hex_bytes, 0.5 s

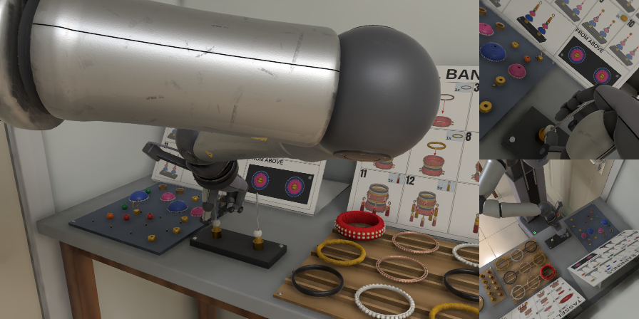R -48 301 651, -22 97 14, 54 0 84, 9, tips 15 23 90, 15 53 92, 6 37 57, -8 35 51. Base. Camera 1143, -1 29 96, 100 3 0

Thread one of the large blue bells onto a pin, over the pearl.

A668F06EE8518016CEA037E776A8057E68B27F48007FE8408007F5837800800800
